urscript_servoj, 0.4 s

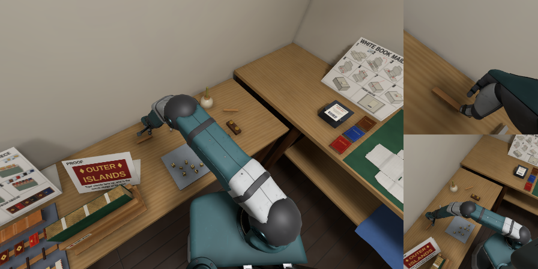R joints -40 70 74 -3 12, 574 456 76, -6 11 -99, 86 50 1, 12, tips 15 27 125, 16 66 126, 6 44 74. Torso joints 785. Base. Head -2 58. Camera 9 171 923, 53 -2 -85, -3 -100 0
servoj([-0.6931, 1.2269, 1.3000, -0.0468, 0.2073])
rq_move(222)
set_thumb([0.015, 0.027, 0.125])
set_index([0.016, 0.066, 0.126])
set_middle([0.006, 0.044, 0.074])
set_torso([0.785])
set_base([0.000, 0.000, 0.0000])
set_head([-0.0339, 1.0109])

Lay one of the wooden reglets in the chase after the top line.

servoj([-0.7407, 1.3627, 1.1526, -0.0388, 0.2642])
set_thumb([0.015, 0.028, 0.125])
